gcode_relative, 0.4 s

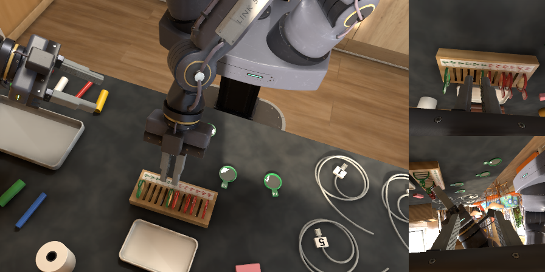R 493 -200 164, -27 83 -50, -96 -26 10, 50. L 552 -28 59, 47 2 -88, -3 100 0, 12. Camera 815 85 659, -52 -11 -84, -32 94 7

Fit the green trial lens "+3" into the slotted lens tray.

T2 G91 G1 X-3.3 Y4.0 Z29.1 A0.0 B1.0 C0.0 S49.9
